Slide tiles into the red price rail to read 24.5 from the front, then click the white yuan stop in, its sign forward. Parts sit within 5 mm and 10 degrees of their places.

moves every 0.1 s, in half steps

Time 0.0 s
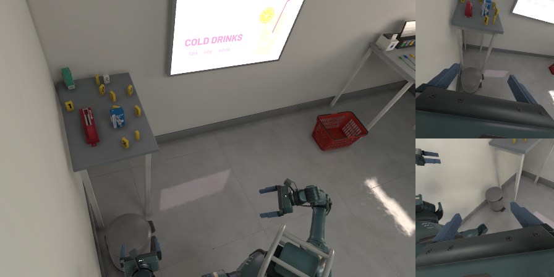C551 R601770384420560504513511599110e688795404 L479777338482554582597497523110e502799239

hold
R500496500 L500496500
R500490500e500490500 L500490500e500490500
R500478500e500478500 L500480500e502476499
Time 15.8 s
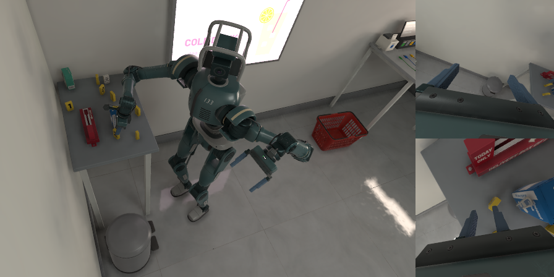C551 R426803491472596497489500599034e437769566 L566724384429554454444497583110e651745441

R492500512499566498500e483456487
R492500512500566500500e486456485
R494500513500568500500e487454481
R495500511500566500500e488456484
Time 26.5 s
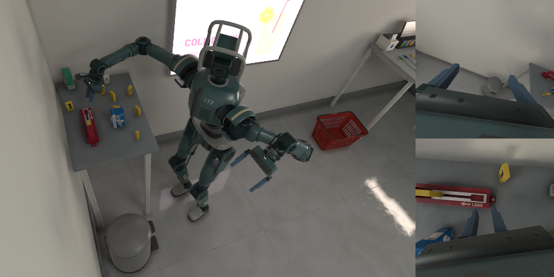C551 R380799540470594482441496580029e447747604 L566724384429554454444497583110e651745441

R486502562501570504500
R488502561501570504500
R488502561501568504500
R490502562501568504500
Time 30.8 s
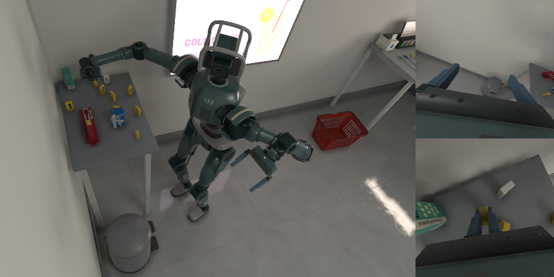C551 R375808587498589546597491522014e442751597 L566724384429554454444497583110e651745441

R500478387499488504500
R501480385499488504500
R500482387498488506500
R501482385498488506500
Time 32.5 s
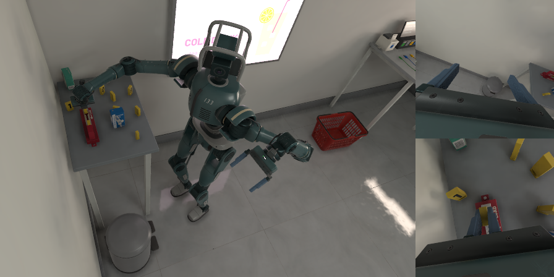C551 R375805530482589543592499539014e432754564 L566724384429554454444497583110e651745441

R504506499
R504510501
R502512501
R500512500
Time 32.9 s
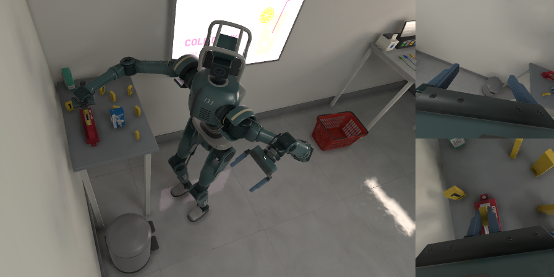C551 R375807530482589543592500539014e432755565 L566724384429554454444497583110e651745441

R500510500
R500506500
R501504498
R501502496
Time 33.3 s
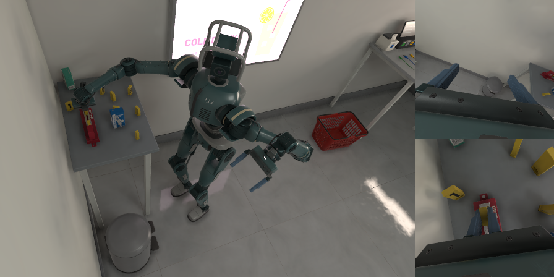C551 R375808530482588543592499539014e433755565 L566724384429554454444497583110e651745441

R504502493
R505502491
R504502493
R501502496
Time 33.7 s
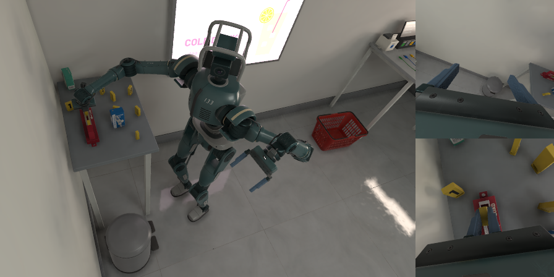C551 R376808529482588543592500539014e432756564 L566724384429554454444497583110e651745441

R501502498
hold
hold
R507502483
R517502463
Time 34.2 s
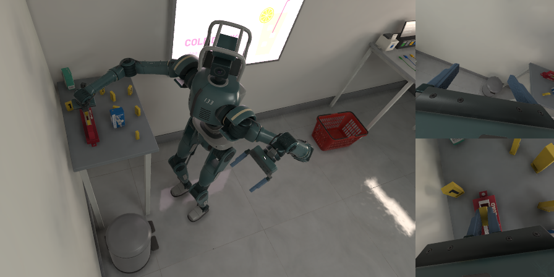C551 R376808527482588543592499539014e432756563 L566724384429554454444497583110e651745441

R525502445
R529502438
R529502438
R525502445
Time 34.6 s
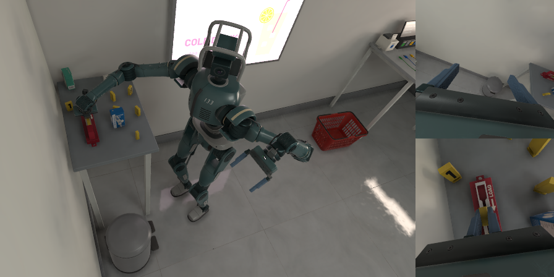C551 R382808515482588543592499539014e433757555 L566724384429554454444497583110e651745441

R518502460
R512502472498500499500
R506502485
hold
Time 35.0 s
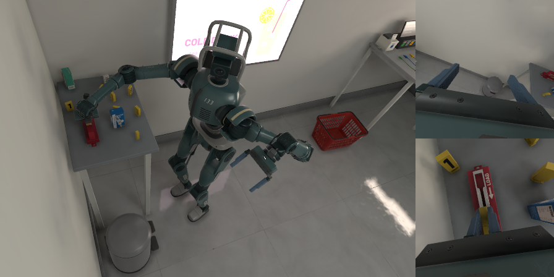C551 R384808509482589543592500539014e433757550 L566724384429554454444497583110e651745441

hold
hold
R501500498500500500510
R500500500500500500508
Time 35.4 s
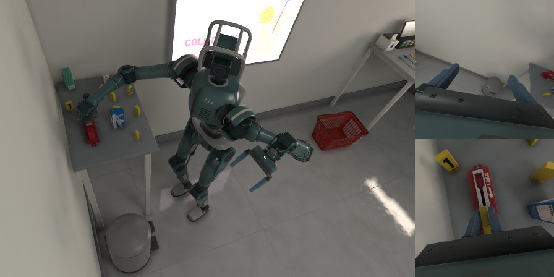C551 R384808509482589543592499539023e433757550 L566724384429554454444497583110e651745441

hold
hold
hold
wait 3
R501474498500500500512
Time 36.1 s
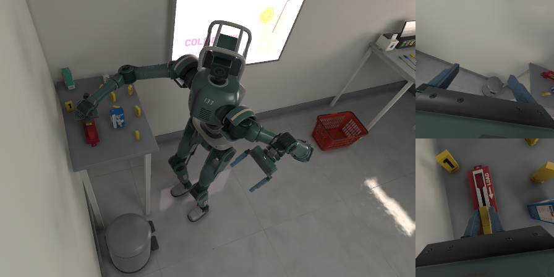C551 R384808509482589543592499539022e433757550 L566724384429554454444497583110e651745441

R502446499500496500500
R506430495498480499500
R512430495498460499500e491462537
R525444495498446499500e492458550
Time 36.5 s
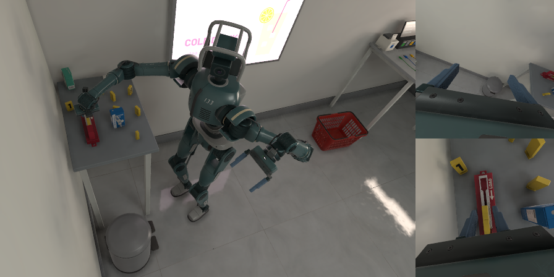C551 R386795508476589539585500553034e432751555 L566724384429554454444497583110e651745441

R538464492499438498500e497468560
R546480493499434498500e501488559
R547488491499432498500e504498556
R547496491499432498500e506494556
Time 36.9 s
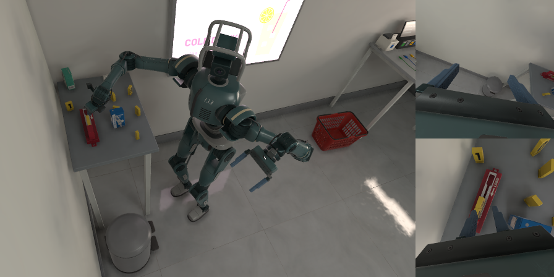C551 R394790507462590523551500586034e432747567 L566723384429554454444497583110e651745441

R547498491501432498500e508498550
R547498491501434496500e510500551
R547500491499434496500e512494551
R547504491499432496500e514502552
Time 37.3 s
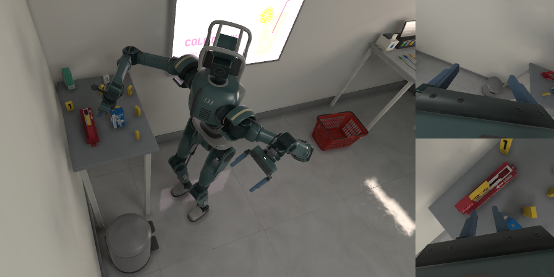C551 R404789505457590502503500600034e434746578 L566724384429554454444497583110e651745441

R546502493501432498500e515510546
R546502493501434498500e516508544
R546502493501434498500e516500538
R548504493501432498500e516498536
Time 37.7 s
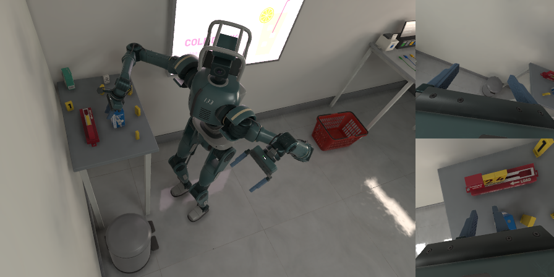C551 R414790503463591482455500589034e437747588 L566724384429554454444497583110e651745441

R548506493501432498500e516496532
R548506493502434499500e513496527
R549506496502434499500
R551506496502432499500
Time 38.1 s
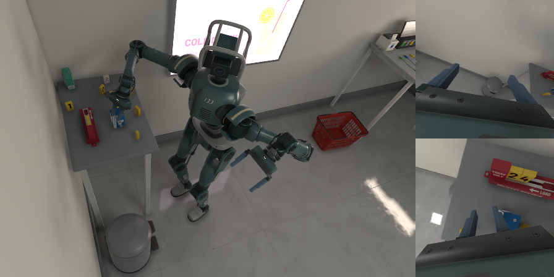C551 R425791502477592467418499557034e440746594 L566724384429554454444497583110e651745441

R551506496502432499500
R553508497502432499500
R554510499502432499500
R554512499502432501500
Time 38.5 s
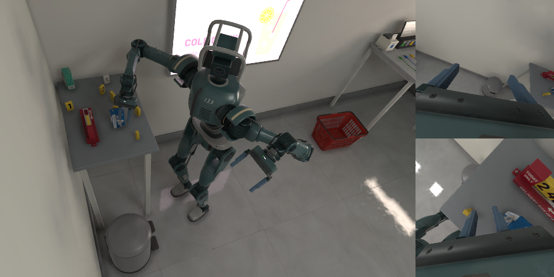C551 R436793501496592462401500510034e442747597 L566724384429554454444497583110e651745441

R554516499502432501500
R554526499502432501500
R549536502502434501500
R535546502502444501500e492508485
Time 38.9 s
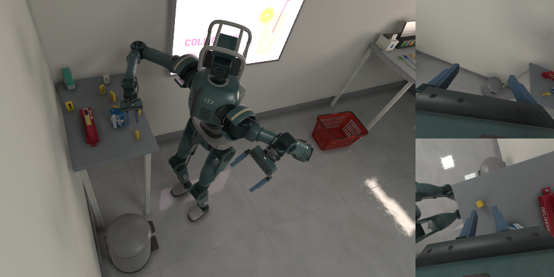C551 R447798501514593466408499461034e441749595 L566724384429554454444497583110e651745441

R518548503502458501500e494512486
R506530502502476501500e496510493
hold
hold
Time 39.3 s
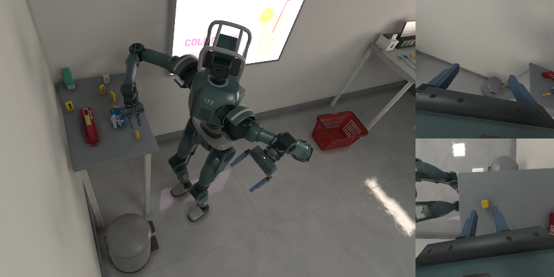C551 R450805501520593470418500443034e440751593 L566724384429554454444497583110e650745441

R498500499
R499504498
R501518496
R506536493
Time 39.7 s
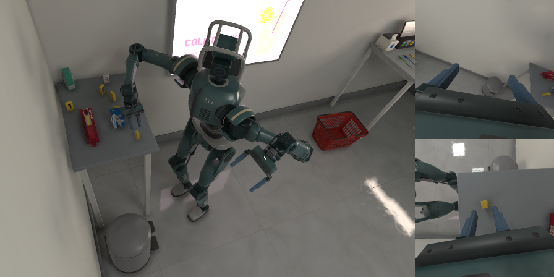C551 R450806501520593470417500444034e440751592 L566724384429554454444497583110e651745441

R507544492
R505542491
R505534491
R504526493
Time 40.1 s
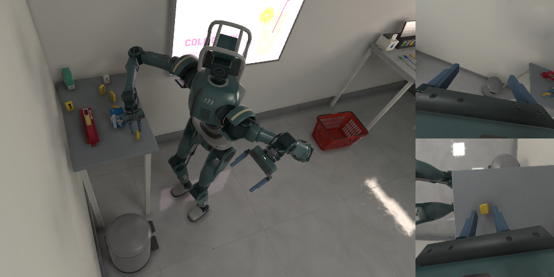C551 R451815499520593470417500444034e439755590 L566724384429554454444497583110e651745441

hold
R500504500
hold
R500500500500500500466
hold
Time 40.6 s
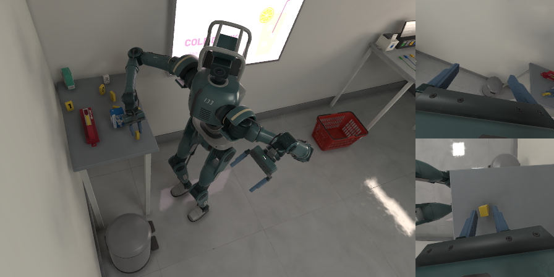C551 R451817498520593470417500444033e439756589 L566724384429554454444497583110e651745441

hold
hold
hold
hold
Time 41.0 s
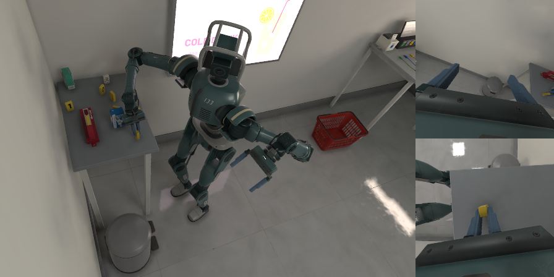C551 R451817498520593470417500444014e439756589 L566724384429554454444497583110e651745441

hold
hold
R500472500
R498442499500502500500
R493416502500504500500
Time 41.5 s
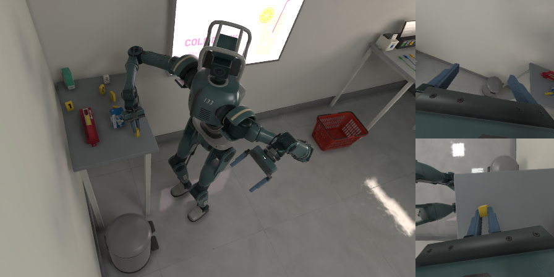C551 R451808498520593470417500445014e439754590 L566724384429554454444497583110e651745441

R486404506500504500500
R467404513500504500500
R444416521500506500500
R420438531501506498500e508472521
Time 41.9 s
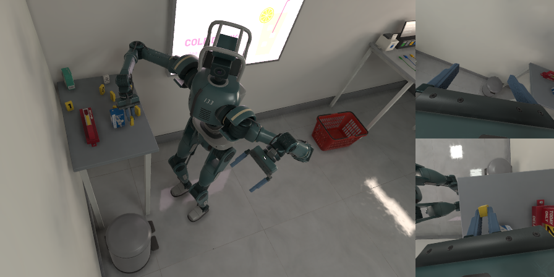C551 R442789502519593469415499448014e440747593 L566724384429554454444497583110e651745441

R404458536500506500500
R396476540500506500500
R394486542502506501500
R392494541502508501500
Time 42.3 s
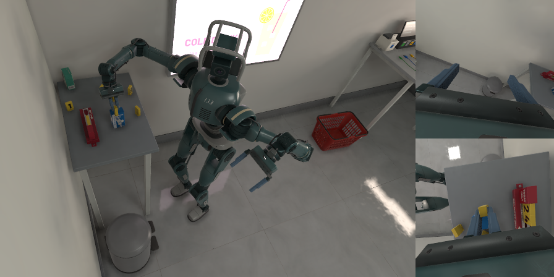C551 R420784511518593468413500451014e441745596 L566724384429554454444497583110e651745441

R394498542501508502500
R392504541501506502500
R392508541499506502500
R394514542500506500500
